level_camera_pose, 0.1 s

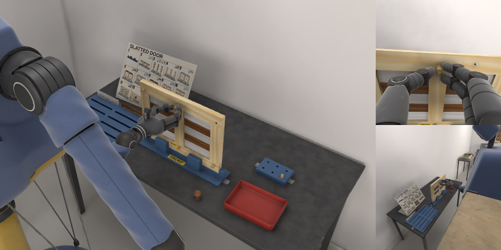R -54 1048 1354, 64 3 77, 77 0 -64, 12, tips 0 -18 176, 15 17 178, -15 16 178. Base. Camera 1331, 0 64 77, 100 0 0
R486762588564503577577500436012t500500500i500500500m500500500 B500500500

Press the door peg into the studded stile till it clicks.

R484762583564503577577500436013m500502500
